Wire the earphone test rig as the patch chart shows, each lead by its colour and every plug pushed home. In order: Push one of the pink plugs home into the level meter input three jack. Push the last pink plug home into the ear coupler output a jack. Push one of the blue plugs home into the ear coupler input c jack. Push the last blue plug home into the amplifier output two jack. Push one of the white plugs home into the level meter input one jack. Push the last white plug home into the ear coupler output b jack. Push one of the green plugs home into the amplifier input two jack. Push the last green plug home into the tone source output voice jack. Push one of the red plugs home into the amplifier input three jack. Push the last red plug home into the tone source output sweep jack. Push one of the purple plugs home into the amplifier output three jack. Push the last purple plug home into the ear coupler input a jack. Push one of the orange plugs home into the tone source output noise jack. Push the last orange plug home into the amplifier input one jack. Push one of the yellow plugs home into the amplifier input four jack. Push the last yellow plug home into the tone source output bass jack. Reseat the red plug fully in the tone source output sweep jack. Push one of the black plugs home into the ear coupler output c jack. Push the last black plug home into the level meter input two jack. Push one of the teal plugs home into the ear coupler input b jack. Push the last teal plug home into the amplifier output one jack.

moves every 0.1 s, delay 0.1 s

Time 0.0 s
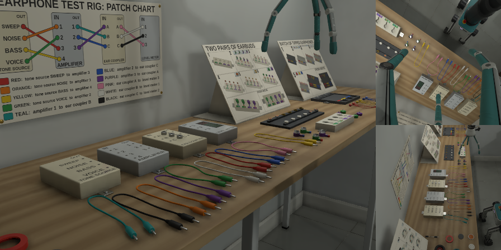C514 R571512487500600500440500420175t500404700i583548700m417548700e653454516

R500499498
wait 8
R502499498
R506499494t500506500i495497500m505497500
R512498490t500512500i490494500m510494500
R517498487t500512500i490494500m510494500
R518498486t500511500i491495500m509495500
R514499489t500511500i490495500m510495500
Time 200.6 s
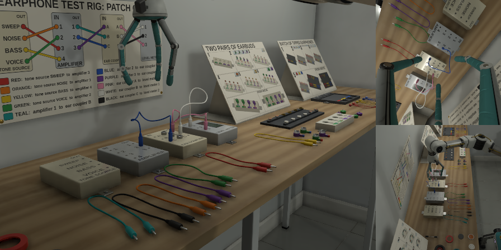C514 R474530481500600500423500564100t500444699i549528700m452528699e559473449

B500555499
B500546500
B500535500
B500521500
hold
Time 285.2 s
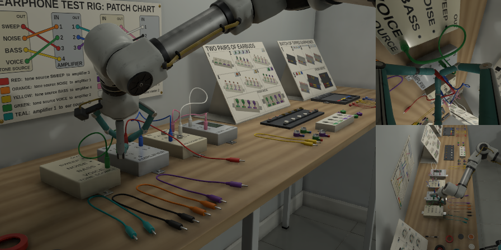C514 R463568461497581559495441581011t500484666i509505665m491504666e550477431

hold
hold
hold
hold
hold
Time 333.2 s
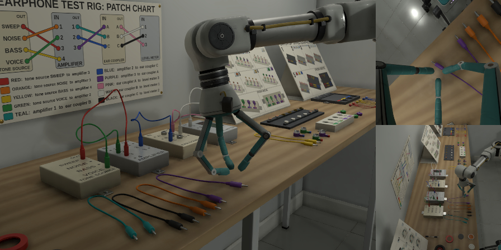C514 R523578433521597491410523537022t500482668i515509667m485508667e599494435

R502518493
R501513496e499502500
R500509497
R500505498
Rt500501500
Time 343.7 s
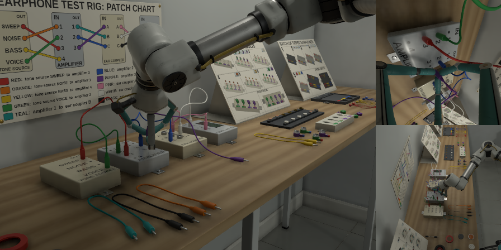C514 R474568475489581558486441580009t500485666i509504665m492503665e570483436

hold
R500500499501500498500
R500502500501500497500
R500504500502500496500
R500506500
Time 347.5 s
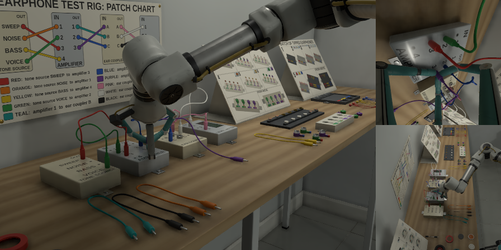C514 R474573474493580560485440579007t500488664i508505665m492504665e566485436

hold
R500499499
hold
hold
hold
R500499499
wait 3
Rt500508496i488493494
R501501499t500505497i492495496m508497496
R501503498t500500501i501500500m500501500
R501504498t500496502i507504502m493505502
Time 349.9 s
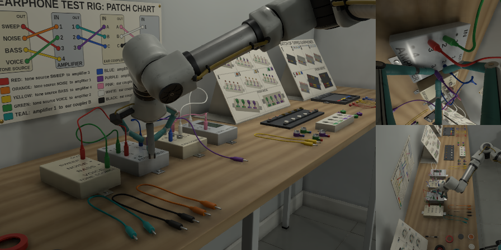C514 R474572475493580559484441579023t500483667i516508667m484509667e567485436

R501494496487500499500i499502501
R502492495483500500500
R501492495482500500500t500496502
R501491496484500500500t500499500
Rt500505497i500499499
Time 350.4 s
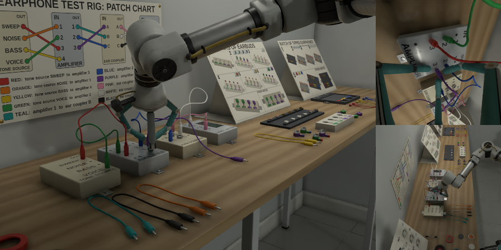C514 R475571472494590543484456589029t500474671i516510668m484509667e569483436

R500495497494500500500t500507497
Rt500506498
Rt500503499
hold
hold
Rt500505499i496497500m504498500
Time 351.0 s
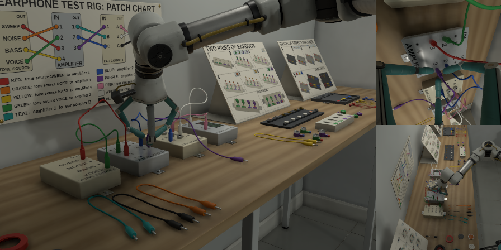C514 R475570471494593536484463591023t500482668i515509667m484509667e569482436

Rt500505500
Rt500505500i496497500m504498500
Rt500505500i496498500m504498500
Rt500505500i496498500
Rt500501500i499500500m500500501
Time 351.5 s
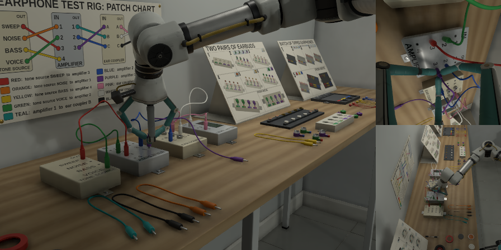C514 R474570472494593536484463591009t500490667i510506668m490506667e569482436

Rt500502498i496498497m504498498
R500499499
Rt500503498i495497497m505497497
hold
hold
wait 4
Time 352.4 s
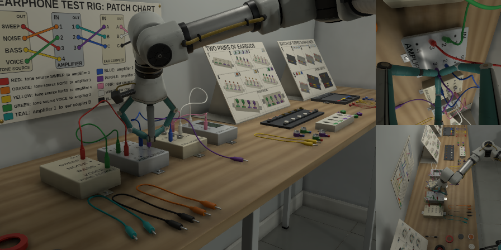C514 R474570472494593536484463592006t500492666i509505666m491505666e569482436

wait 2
R500501498
R500503498
R500506498
R501509498t500502499
R501511498t500503499i494497498m506497498e498502500
R501513498e497503500
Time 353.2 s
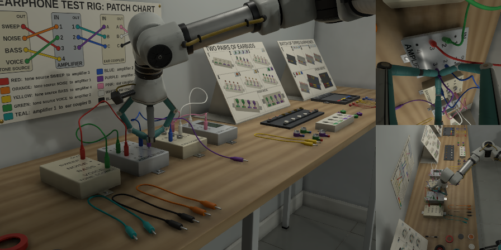C514 R474571471493593537484463591006t500493665i509505665m491505665e569483436

R501513498t500503499i493496498m507496498
R501513498t500503499i492495497m508495497
R501511499t500503499
Ri490494495m510494495
Rt500503499i489494495m511494495
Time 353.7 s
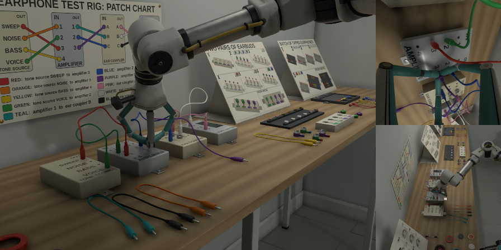C514 R474573471493593537484463591005t500496663i509505666m490506666e568483436

hold
Rt500504498i488493494m512493494
Ri487493494m513493494
Rt500505498i486492493m514492493
Rt500505497i486492492
R501506499t500506497i485491492m515491492
hold
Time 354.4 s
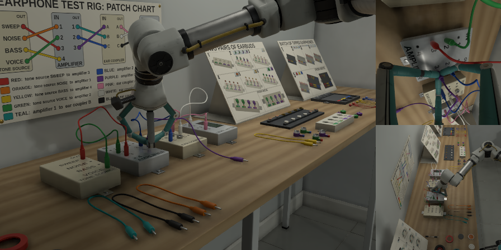C514 R474573471493593537484463591005t500496663i509505666m490506666e568483436

Rt500507497i484491491m516491491
hold
R501506498
hold
hold
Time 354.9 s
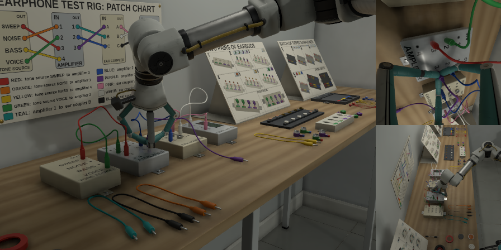C514 R474573471493593537484463591004t500497662i509506666m490506666e568483436

hold
R502507499
hold
R502508499
hold
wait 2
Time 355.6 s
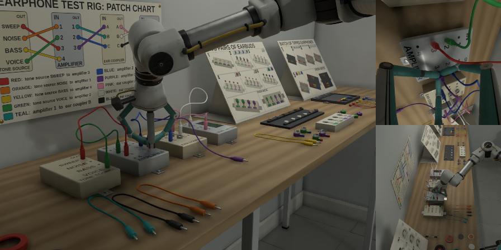C514 R474574471493593537484463591004t500497662i509506666m490506666e568483436

R501508498
hold
R501509498
hold
hold
R501504499t500503501i486492495m514492495
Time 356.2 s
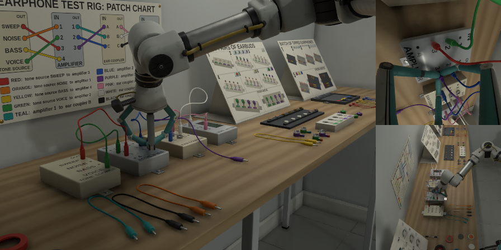C514 R474575471493593537484463591004t500497662i509506666m490506666e568484436

R501502499t500491514i500499512m500499512
R501500499t500467530i520511526m480511526
R501499499t500454531i538522529m463522529
R501499499t500452525i540523521m461523521
R501503499t500450517i533522510m480512507
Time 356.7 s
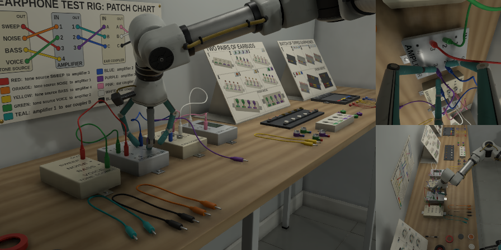C514 R474570471492592537484462591053t500487685i537520696m462522696e568483436

R501503498t500449512i508505501m495503501
R502501497497500498500t500448509i497498499
R502500497491500497500t500448506i493496499m501499500
R502501499485500496500t500448504
R502501501480500495500
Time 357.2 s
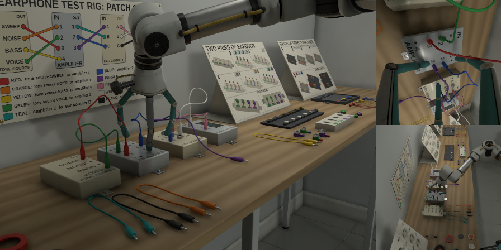C514 R474566472494594533484467593088t500462696i550528700m451528700e568481436

R502501501477500495500
R501500501478500495500i499500500
R500497500481500497500t500489499
R499492500487500498500t500507501
Rt500517502
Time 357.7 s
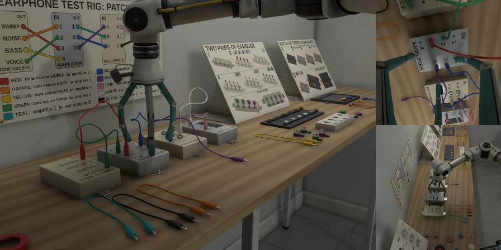C514 R475566471500600504483496598113t500424698i549528700m451528700e561481435

Rt500518501
hold
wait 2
Rt500501500
R500497498
R501495498e498496499
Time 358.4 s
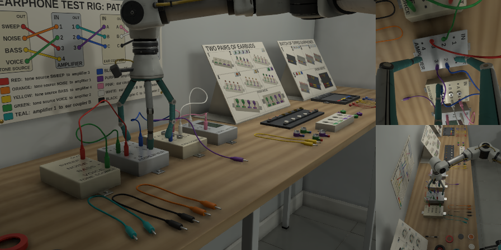C514 R474565471501600499483501598100t500444699i549528700m451528700e559481434

R501493498e498496499
R501492499
R500491499
R500491499
R500491498
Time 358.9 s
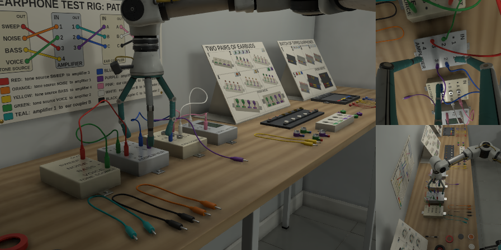C514 R475563471500600500483501598099t500444699i549528700m451528700e559479434

R500491498
R501491498
R501491499
R501491499
R500491499
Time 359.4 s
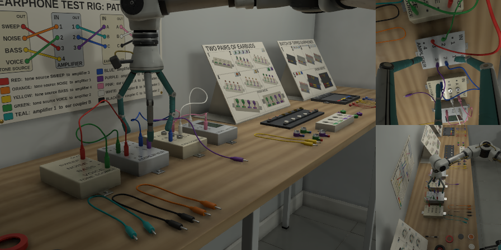C514 R475559471500600499483501598099t500444699i549528700m451528700e559478434

R500491498
R500490498
R500490498
R500490498
R500491498
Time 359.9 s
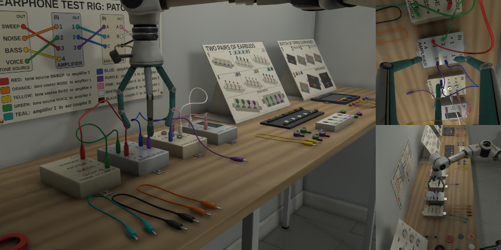C514 R475556471500600500483501598099t500444699i549528700m451528700e559477434

R500491498
R500491499
R501491499
R501491499
R501491498
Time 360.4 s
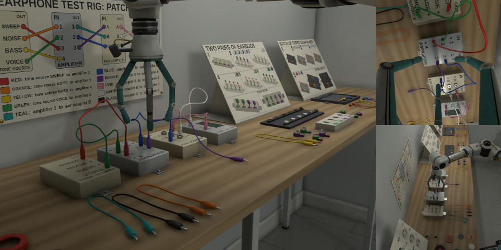C514 R475553471500600499483501598099t500444699i549528700m451528700e559476434

R500491498
R500491498
R500491498
R500491498
R500491498
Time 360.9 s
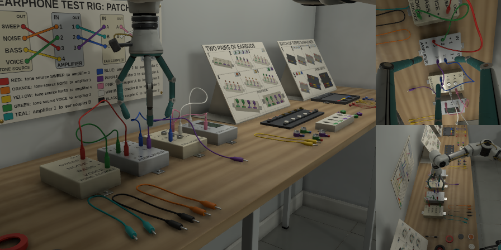C514 R475550471501600499483501598099t500444699i549528700m451528700e559475433

R500491498
hold
hold
hold
hold
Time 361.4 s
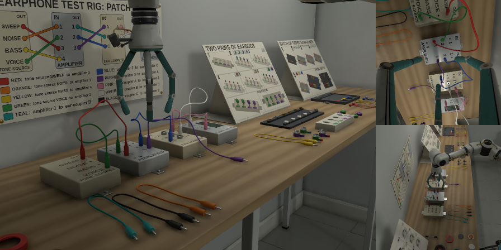C514 R475548471500600499483501598099t500444699i549528700m451528700e559474433

R501494499t500503500i498499500m502499500
R501487499t500509500i493496500m507496500
R501476499t500513500i490494500m510494500e497490497
R501468498t500512494i490494498m510494498e497487496
R505465499500497500500t500512480i490494485m511494485e500486497
R511468500499494499500t500512470i490494475m510494476
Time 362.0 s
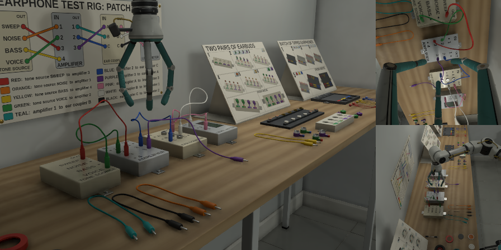C514 R475541471500600500483500598071t500460695i537521698m463521698e559472433

R520481501498490498500t500511477i490494473m510495473
R528496503497486498500t500511489i492495483m508495483
R536513503496481497500t500510498i492495493m508495492
R542524504496478497500t500505499i494497498m507496498
R546531504496476496500t500505500i495497500
